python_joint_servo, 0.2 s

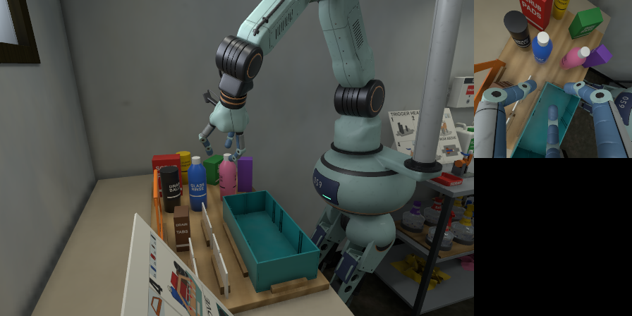R joints -22 23 102 -31 62 -138, 457 72 240, 3 -43 -90, -100 3 -5, 47, tips 0 -38 147, 25 14 147, -25 14 147. Torso joints 303. Base. Camera 616 726 455, -27 -90 -33, -96 29 0
arm.servo_j([-0.383, 0.401, 1.785, -0.535, 1.074, -2.409])
arm.gripper.move(0.047)
arm.move_thumb(0.000, -0.038, 0.147)
arm.move_index(0.025, 0.014, 0.147)
arm.move_middle(-0.025, 0.014, 0.147)
torso.move(0.303)
base.move(0.000, 0.000, 0.000)

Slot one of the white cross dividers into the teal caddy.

arm.servo_j([-0.398, 0.464, 1.720, -0.410, 1.003, -2.466])
arm.gripper.move(0.031)
arm.move_thumb(0.000, -0.026, 0.147)
arm.move_index(0.020, 0.011, 0.147)
arm.move_middle(-0.020, 0.011, 0.147)
